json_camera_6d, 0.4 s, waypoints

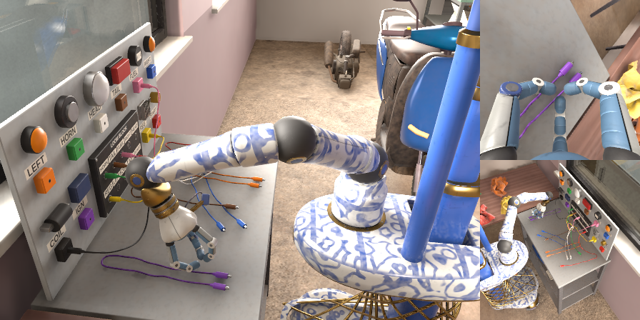R -86 236 970, 49 82 29, 12 26 -96, 15, tips 0 -15 133, 14 8 133, -14 8 133. Base. Camera 742, 1 -86 -51
{"arm": {"position": [-0.086, 0.236, 0.970], "rotation": [0.865, -0.500, -0.030, 0.120, 0.264, -0.957], "gripper": 0.015, "thumb": [0.000, -0.015, 0.133], "index": [0.014, 0.008, 0.133], "middle": [-0.014, 0.008, 0.133]}, "base": [0.000, 0.000, 0.000]}

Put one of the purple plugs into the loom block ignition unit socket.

{"arm": {"position": [-0.060, 0.268, 0.983], "rotation": [0.859, -0.511, -0.029, 0.125, 0.265, -0.956], "gripper": 0.015, "thumb": [0.000, -0.015, 0.133], "index": [0.014, 0.008, 0.133], "middle": [-0.014, 0.008, 0.133]}, "base": [0.000, 0.000, 0.000]}
